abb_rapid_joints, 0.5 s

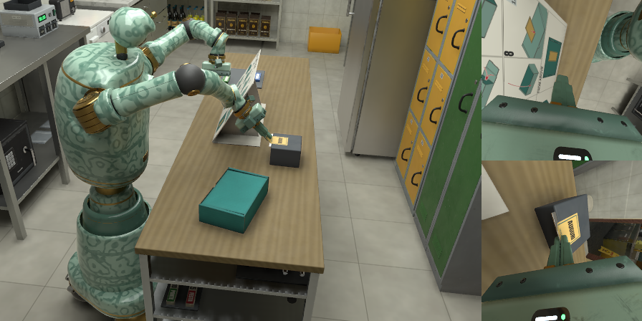R joints 126 -5 -126 87 87 -68 36, 621 41 90, 71 -2 -70, 70 -3 71, 0. L joints 133 66 -104 128 145 -102 3, 389 243 162, 1 -18 -98, -100 0 0, 0. Torso joints 248. Base. Camera 658 -1403 858, -8 85 -52, 99 12 4
T_ROB_R: MoveAbsJ [126.5,-5.3,-126.1,86.8,86.6,-68.5,35.7], vmax, fine, tool0;
T_ROB_R: g_MoveTo 0.3;
T_ROB_L: MoveAbsJ [133.4,66.5,-104.5,128.5,145.3,-102.4,3.1], vmax, fine, tool0;
T_ROB_L: g_MoveTo 0.0;
Set_torso [247.6];
Set_base [0.0,0.0,0.0];

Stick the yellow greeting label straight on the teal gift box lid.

T_ROB_R: MoveAbsJ [127.9,-4.6,-124.7,86.3,88.7,-68.8,33.3], vmax, fine, tool0;
T_ROB_R: g_MoveTo 0.0;
Set_base [0.0,-0.1,0.0];
